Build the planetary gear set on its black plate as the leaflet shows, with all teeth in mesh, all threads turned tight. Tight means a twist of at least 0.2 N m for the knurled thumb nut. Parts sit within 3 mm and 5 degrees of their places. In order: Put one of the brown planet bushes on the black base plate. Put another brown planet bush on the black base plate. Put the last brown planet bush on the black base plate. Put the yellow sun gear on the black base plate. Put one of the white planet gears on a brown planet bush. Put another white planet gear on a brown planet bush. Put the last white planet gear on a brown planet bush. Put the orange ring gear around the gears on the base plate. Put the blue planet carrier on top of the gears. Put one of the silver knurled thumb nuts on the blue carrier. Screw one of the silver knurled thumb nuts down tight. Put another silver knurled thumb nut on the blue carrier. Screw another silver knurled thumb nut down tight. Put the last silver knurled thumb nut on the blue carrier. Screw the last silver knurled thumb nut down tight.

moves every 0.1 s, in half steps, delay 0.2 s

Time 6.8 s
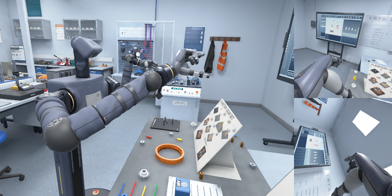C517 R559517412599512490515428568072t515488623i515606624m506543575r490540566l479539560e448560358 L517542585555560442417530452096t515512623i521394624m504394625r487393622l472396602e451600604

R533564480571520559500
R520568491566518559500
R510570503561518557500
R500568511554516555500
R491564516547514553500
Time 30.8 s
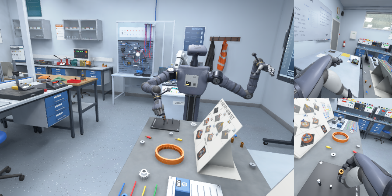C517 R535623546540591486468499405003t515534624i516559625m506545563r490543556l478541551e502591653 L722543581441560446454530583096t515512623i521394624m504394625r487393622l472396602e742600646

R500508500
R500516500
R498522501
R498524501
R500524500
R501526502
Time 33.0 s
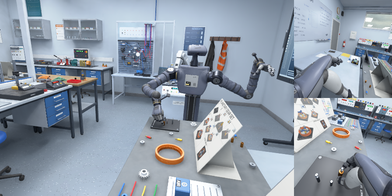C517 R535633546540591486468499405012t515528624i515565626m506544565r490542558l478540552e503596654 L722543581441560446454530583096t515512623i521394624m504394625r487393622l472396602e742600646

Rr500499505l500500502
Rm500500505r500499504l501500502
Rr500500502
Rm500500502r500500502l501500502
Rl500500502
Rm500501501
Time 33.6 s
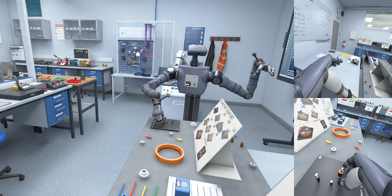C517 R535633546540591486468499405012t515528624i515566626m506543574r490541566l479539558e503596654 L722543581441560446454530583096t515512623i521394624m504394625r487393622l472396602e742600646

Rl500500501 Lm500501500
Li498500500m500515500r500508501l500501501
Li496500500m500547485r500538496l502520507
Li495500500m501555465r502563471l505552498
Lm502540454r502552451l507562471
Li498500500m502516465r502525452l505540452
Lr501504474l502512464
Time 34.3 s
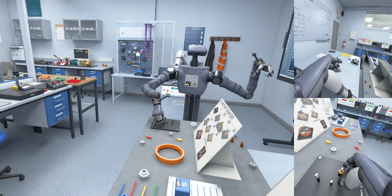C517 R535633546540591486468499405013t515528624i515566626m506544574r490541566l479539559e503596654 L722543581441560446454530583076t515512623i517395624m505448600r488448605l475436606e742600646

Ll500499483
hold
R499488503 L495506491t500492501i500508501r500500498l500500497
R497468503 L484520478503500501500t500488501i500511501
R484454514499506496500 L474534463t500486501i500512501r500500499
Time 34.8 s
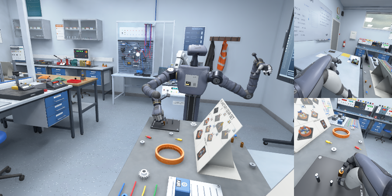C517 R535633546540591486468499405013t515528624i515566626m506544574r490541566l479539559e503595654 L722543581441560446454530583071t515512623i515395624m506456575r490460567l478461561e742600646

R462450531497512492500e467480538 L466546448505498502500t500487500i500513500
R441464547495516487500e457486563 L457554441505498502500t500487500i500514500
R428488560492522484500 L454558438505498502500t500487500i500512500
R423510568491524482500 L453560434505498502500t500488500i500513500
R424514572491524482500 L452562432505500502500t500490500i500511500
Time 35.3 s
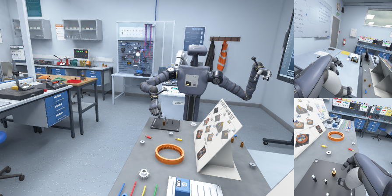C517 R525622554544587478458499409013t515528624i515566626m506544574r490541566l479539559e494592667 L713555568440561448453526584039t515490624i515417625m506456575r490460566l478461560e740605649

R429514575489524483500 L455564434505500502500t500492500i500505500
R432512576489524483500 L456562433505498502500t500498500i500503500e504490494
R432512578488524483500 L456560433505498502500t500497500e509482488
R433512580488524485500 L454562432505498502500t500498499i500504499m500500499
R440510575488522485500 L454562432505498502500t501489498i501512498m500500497r500499498l501499498
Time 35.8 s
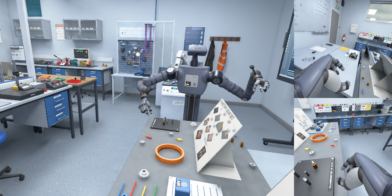C517 R505625574550576459437499422013t515528624i515566626m506544574r490541566l479539559e487592696 L700572549439563451452520585021t515479624i516429625m506456575r490460566l478461560e740603647

R449508563489520487500 L454560432505498502500t500497500i500502500m500501500r500499500l501500500
R461508550492516490500 L456562431505498502500t500492499i500506499m500500499r500500498l501500499
R471506538494512494500 L456562431505498502500t499505501i499494501m500500502r500500501l500500501
R480504522 L453560430505498502500e505450445
R493502509499502498500 L453560430505498502500
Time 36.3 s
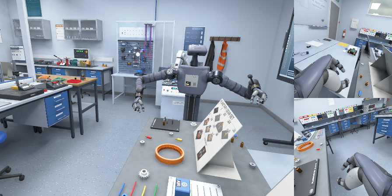C517 R491627591548566442423499436013t515528624i515566626m506544574r490541566l479539559e486585715 L687589530438564454451514586009t515470623i516436624m506457573r490460565l479461559e742596636

L459554438505498502500e501428438
L470542451503496503500e495438446
L479534461503496501500e488482460
L482530462503498501500e472536463
L473542450505498502500e453574458
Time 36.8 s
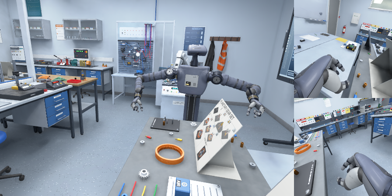C517 R489627593548564440422500437013t515528624i515566626m506544574r490541566l479539559e486584716 L676604514437565457450509586018t515476624i515431625m506456575r490459566l479461559e741582621

L460556438505498502500
L449560431505500502500
R498502501 L449560431505500502500
L457554441504498501500
L467546450503498501500
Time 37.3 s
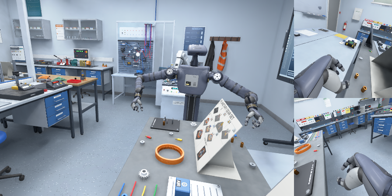C517 R489628593548565441422500437013t515528624i515566626m506544574r490541566l479539559e486584716 L666618499436565460449503586018t515476624i515431625m506456575r490459566l479461559e723602607

L477534461503498501500
R502498499 L486526473
L495514485
L501506496500498500500
hold
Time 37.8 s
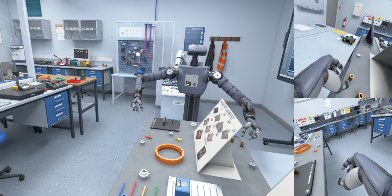C517 R489628593548565440422500437013t515528624i515566626m506544574r490541566l479539559e486584716 L657628488435566461449500586018t515476624i515431625m506456575r490459566l479461559e711607600

hold
hold
hold
L494504494
R500500500 L484512491
L476518487501500502500
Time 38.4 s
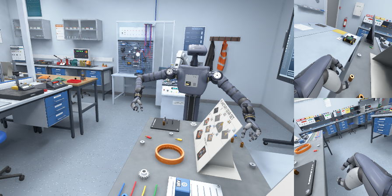C517 R489627593548564440422500437013t515528624i515566626m506544574r490541566l479539559e486584716 L658629487436566461448500586018t515476624i515431625m506456575r490459566l479461559e710608600

L476524485
L478524487
L484520491
L487516494
L492514495
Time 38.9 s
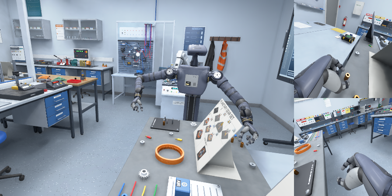C517 R489628593548565440422500437013t515528624i515566626m506544574r490541566l479539559e486584716 L652634484435565461449500586018t515476624i515431625m506456575r490459566l479461559e703610597

hold
L500502500
hold
hold
Lt501495500i500503500
Li500504500
